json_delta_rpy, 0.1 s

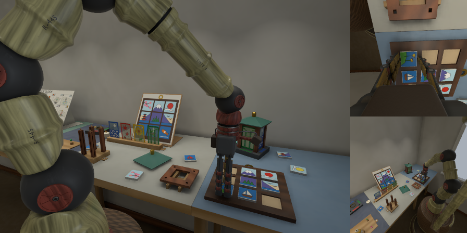R 318 -332 854, 1 0 -100, 99 -13 1, 56. Base. Camera -220 -323 1210, 93 27 -24, 27 -96 -2

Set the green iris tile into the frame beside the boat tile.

{"arm": {"position": {"x": 7.0, "y": 5.0, "z": 11.5}, "grip": 0.50}}
